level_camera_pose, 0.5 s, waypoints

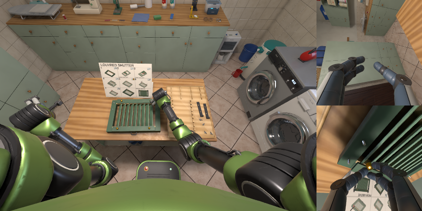R -37 837 503, -42 90 12, -65 -20 -73, 1, tips 0 -11 144, 12 14 147, -12 2 144. L -582 509 303, -71 26 66, 16 96 -21, 20, tips 0 19 146, 12 -18 147, -12 -18 147. Base. Camera 931, 0 87 49, 100 0 0
R491709376458590512435480427001t500500500i500500500m500500500 L354627326429526566516596479020t500500500i500500500m500500500 B500500500

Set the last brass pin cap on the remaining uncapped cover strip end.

R482711388456590503453480414000t500506497i500490496
